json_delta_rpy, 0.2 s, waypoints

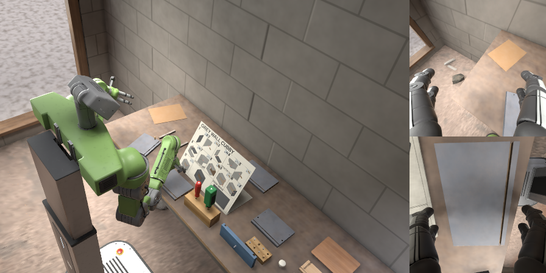R 446 32 833, 0 -1 -100, -100 -3 0, 126, tips 18 -85 140, 18 85 140, -18 85 140, -18 -85 140. L 455 552 1049, 61 35 -71, 50 -87 0, 126, tips 18 84 140, 18 -84 141, -18 -84 141, -18 84 141. Base. Camera -359 -992 2340, 52 52 -67, 75 -65 8

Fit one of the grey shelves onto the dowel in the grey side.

{"right": {"position": {"x": -0.1, "y": -0.5, "z": -16.0}, "rotation": {"roll": 0.4, "pitch": -0.5, "yaw": -0.1}, "thumb": {"thumb_x": 0.0, "thumb_y": -0.4, "thumb_z": 0.1}, "middle": {"middle_x": 0.0, "middle_y": -0.7, "middle_z": -0.2}, "ring": {"ring_x": 0.0, "ring_y": -0.1, "ring_z": -0.2}}, "left": {"position": {"x": 0.0, "y": 0.2, "z": -0.1}, "rotation": {"roll": 0.1, "pitch": 0.0, "yaw": 0.0}, "index": {"index_x": 0.0, "index_y": -0.3, "index_z": -0.1}, "middle": {"middle_x": 0.0, "middle_y": -0.3, "middle_z": -0.1}, "ring": {"ring_x": 0.0, "ring_y": -0.4, "ring_z": -0.3}}}
